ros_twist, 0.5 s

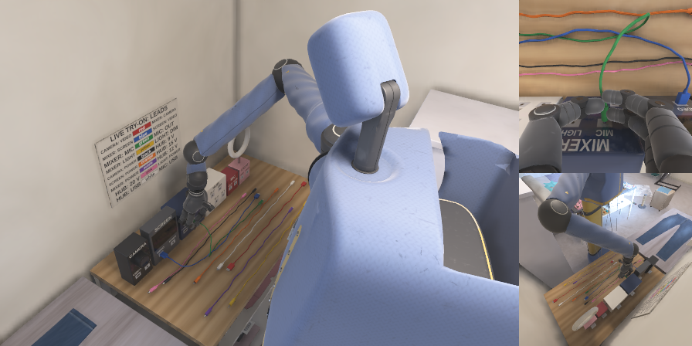R 618 -501 91, 12 -5 -99, 33 94 -1, 0, tips 0 -13 159, 15 4 160, -15 12 161. Base. Camera 96 514 1234, 19 -76 -61, -96 -28 4

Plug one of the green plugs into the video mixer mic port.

twist: {linear: {x: 0.020, y: -0.007, z: 0.000}, angular: {x: 0.00, y: 0.00, z: 0.00}}
gripper: {position: 0.000}
thumb: {thumb_x: 0.000, thumb_y: 0.019, thumb_z: -0.017}
index: {index_x: 0.000, index_y: -0.017, index_z: -0.013}
middle: {middle_x: 0.000, middle_y: -0.018, middle_z: -0.013}
cmd_vel: {linear: {x: 0.000, y: 0.000}, angular: {z: 0.000}}
